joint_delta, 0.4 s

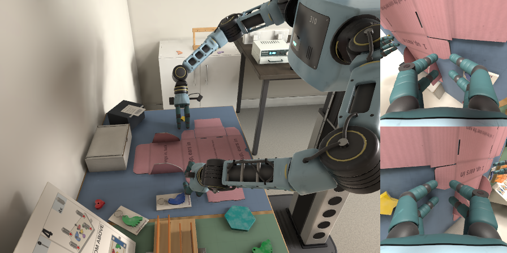R joints 57 43 -89 71 118 -49 -86, 492 -147 30, -1 63 -78, -2 78 63, 20, tips 19 -18 131, 19 18 131, -19 18 131, -19 -18 131. L joints 53 57 -91 91 110 -25 -89, 478 168 36, 27 -62 -73, 19 78 -59, 20, tips 19 18 131, 19 -18 131, -19 -18 131, -19 18 131. Torso joints 783. Base. Camera 507 770 690, -4 -81 -59, -100 6 -2

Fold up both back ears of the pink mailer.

R497485499496492510510501t500500500i500500500m500500500r500500500 L504480489495476512529501t500500500i500500500m500500500r500500500 B500500500
